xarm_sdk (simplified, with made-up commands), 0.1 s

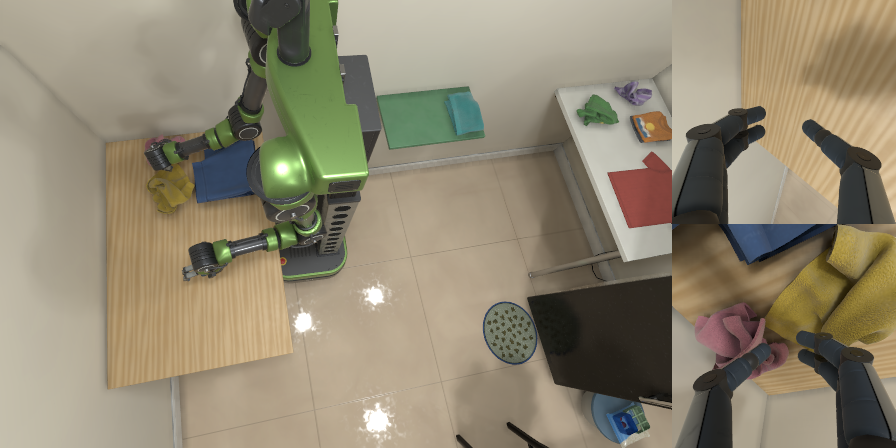R 561 -229 102, 24 -12 -96, 25 97 -6, 28, tips 0 -23 146, 12 22 147, -12 23 147. L 434 290 211, 61 8 -79, -78 -11 -62, 40, tips 0 29 146, 12 -28 147, -12 -28 147. Base. Camera 75 533 1524, -12 -27 -95, -99 14 9
right.set_servo_cartesian([561.0, -228.8, 102.1, -176.5, 15.2, 166.3])
right.set_gripper_position(191)
right.move_thumb(0.0, -23.2, 145.6)
right.move_index(11.5, 21.8, 146.7)
right.move_middle(-11.5, 22.6, 147.0)
left.set_servo_cartesian([434.4, 290.2, 211.5, -141.8, -0.2, -82.4])
left.set_gripper_position(271)
left.move_thumb(0.0, 29.2, 145.6)
left.move_index(11.5, -28.2, 146.6)
left.move_middle(-11.5, -28.1, 146.5)
base.move(0.0, 0.0, 0.0)

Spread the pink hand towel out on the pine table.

right.set_servo_cartesian([556.4, -236.5, 100.7, -176.9, 19.4, 154.3])
right.set_gripper_position(190)
right.move_thumb(0.0, -23.5, 145.8)
right.move_index(11.5, 22.2, 146.8)
right.move_middle(-11.5, 22.8, 147.1)
left.set_servo_cartesian([434.6, 290.3, 211.4, -141.7, -0.2, -82.4])
left.set_gripper_position(273)
left.move_thumb(0.0, 29.6, 145.5)
left.move_index(11.5, -28.3, 146.6)
left.move_middle(-11.5, -28.3, 146.5)
